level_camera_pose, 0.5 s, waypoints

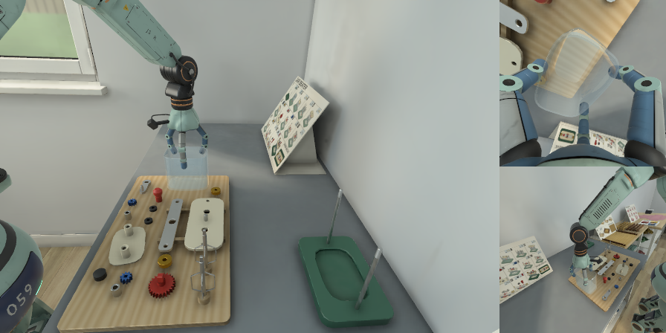R -179 383 736, 1 100 1, -7 -1 100, 95, tips 0 -65 146, 42 27 147, -43 28 147. Base. Camera 492, 2 49 87, 100 -4 0
R455596434501600501493499600095t500500500i500500500m500500500 B500500500

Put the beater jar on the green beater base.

R465581422501600501515499599080t500518500i482484496m517484497
